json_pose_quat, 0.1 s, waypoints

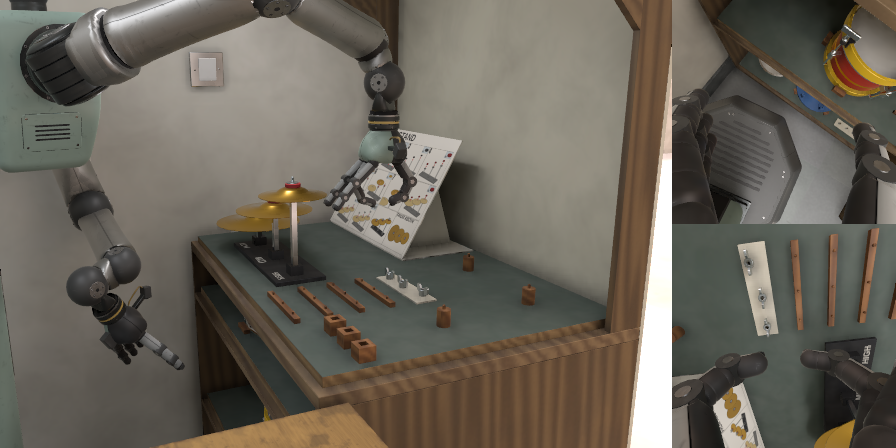R 586 -384 986, -2 -1 -100, -98 21 1, 27, tips 0 -23 129, 23 102 129, 0 21 131, -23 103 129. L 208 -81 650, 53 15 -83, 37 -93 6, 126, tips 0 76 145, 23 -74 147, 0 -74 147, -23 -74 147. Base. Camera -155 -1371 1254, 52 82 -24, 84 -54 -1
{"right": {"position": [0.586, -0.384, 0.986], "rotation": [0.010, 0.630, -0.777, -0.002], "gripper": 0.027, "thumb": [0.000, -0.023, 0.129], "index": [0.023, 0.102, 0.129], "middle": [0.000, 0.021, 0.131], "ring": [-0.023, 0.103, 0.129]}, "left": {"position": [0.208, -0.081, 0.650], "rotation": [0.024, -0.938, -0.188, -0.289], "gripper": 0.126, "thumb": [0.000, 0.076, 0.145], "index": [0.023, -0.074, 0.147], "middle": [0.000, -0.074, 0.147], "ring": [-0.023, -0.074, 0.147]}, "base": [0.000, 0.000, 0.000]}

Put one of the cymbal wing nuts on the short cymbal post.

{"right": {"position": [0.616, -0.370, 0.915], "rotation": [0.007, 0.639, -0.769, 0.001], "middle": [0.000, 0.022, 0.131]}, "left": {"position": [0.207, -0.080, 0.650], "rotation": [0.025, -0.939, -0.187, -0.289]}, "base": [0.000, 0.000, -0.001]}
